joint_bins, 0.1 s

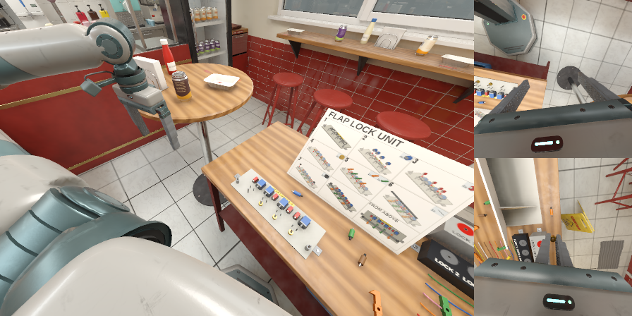R joints 107 50 -99 74 -81 96 -32, 683 -437 228, 0 0 -100, 83 -56 0, 14. L joints 13 101 4 134 110 -94 44, 348 448 231, 0 0 -100, 0 100 0, 128. Torso joints 708. Base. Camera 124 38 571, 59 32 -74, 48 -88 0

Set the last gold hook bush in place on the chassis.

133 126 130 130 131 134 120 0 128 128 128 128 128 128 128 255 128 128 128 128
